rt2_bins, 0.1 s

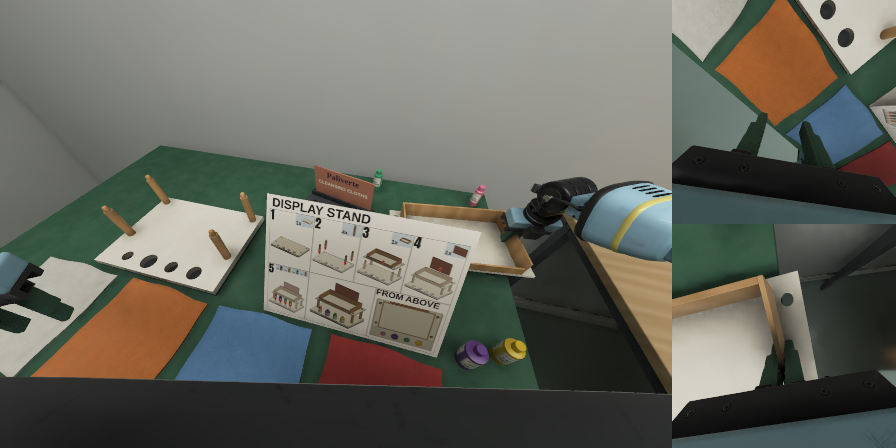R 591 -501 849, 21 -4 -98, -13 -99 2, 5. L 274 454 1025, 0 0 -100, 33 -94 0, 46. Base. Camera 161 2 1373, 67 1 -74, 2 -100 0

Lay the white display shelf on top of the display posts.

0 128 128 132 128 128 128 255 128 128 128 128 128 128 149 128 128 128
